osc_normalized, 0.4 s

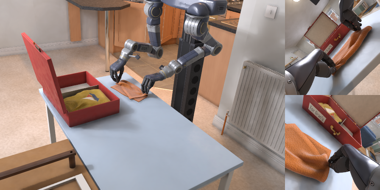R 403 -79 29, 0 0 -100, 99 16 0, 0, tips 13 39 125, 21 51 126, 4 50 125, -12 47 122, -28 49 109. L 320 118 28, 47 8 -88, -87 21 -45, 0, tips 14 -42 124, 18 -56 125, 4 -56 127, -13 -48 122, -27 -51 109. Base. Camera 1127 1302 776, -49 -73 -48, -85 53 6

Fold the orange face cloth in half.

[0.075, 0.048, -0.007, -0.003, 0.004, 0.098, 1.00, 0.000, 0.000, 0.000, 0.000, 0.000, 0.000, 0.000, 0.000, 0.000, 0.000, 0.000, 0.000, 0.000, 0.000, 0.000, -0.003, 0.007, -0.002, 0.000, 0.000, 0.000, 1.00, 0.000, 0.000, 0.000, 0.000, 0.000, 0.000, 0.000, 0.000, 0.000, 0.000, 0.000, 0.000, 0.000, 0.000, 0.000, 0.000, 0.000, 0.000]
